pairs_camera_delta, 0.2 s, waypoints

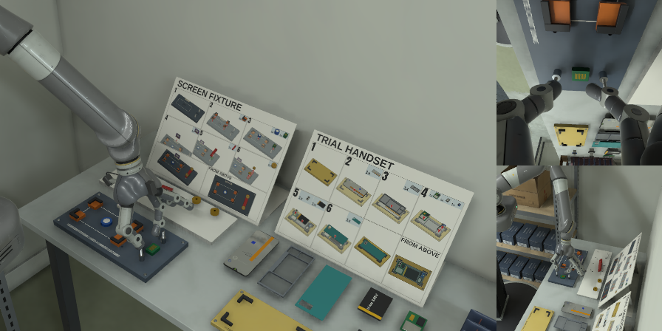R -245 167 1278, 17 89 42, 57 -43 70, 33, tips 0 -37 176, 30 124 157, 0 19 178, -30 124 157. Base. Camera 964, 8 -81 -58

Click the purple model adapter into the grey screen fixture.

position x=+2 y=-6 z=-4 rotation rx=+0.4 ry=+0.1 rz=-0.3 grip=+38 thumb thumb_x=+0 thumb_y=-15 thumb_z=+0 index index_x=+0 index_y=+0 index_z=-1 middle middle_x=+0 middle_y=+29 middle_z=+0 ring ring_x=+0 ring_y=+0 ring_z=+0
